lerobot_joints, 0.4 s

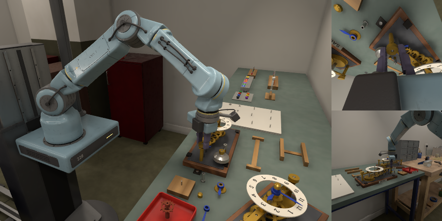R joints -23 47 -35 82 10 71 90, 653 34 92, 0 0 -100, -79 61 0, 23. Torso joints 534. Base. Camera 781 -530 461, -39 83 -41, 91 42 0
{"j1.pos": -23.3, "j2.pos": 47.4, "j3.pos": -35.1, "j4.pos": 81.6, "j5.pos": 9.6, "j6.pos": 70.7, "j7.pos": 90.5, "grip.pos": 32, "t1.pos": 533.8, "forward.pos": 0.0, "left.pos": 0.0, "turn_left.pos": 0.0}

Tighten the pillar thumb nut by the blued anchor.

{"j1.pos": -29.3, "j2.pos": 50.0, "j3.pos": -46.7, "j4.pos": 83.5, "j5.pos": 17.5, "j6.pos": 73.9, "j7.pos": 122.1, "grip.pos": 0, "t1.pos": 534.1, "forward.pos": 0.0, "left.pos": 0.0, "turn_left.pos": 0.0}
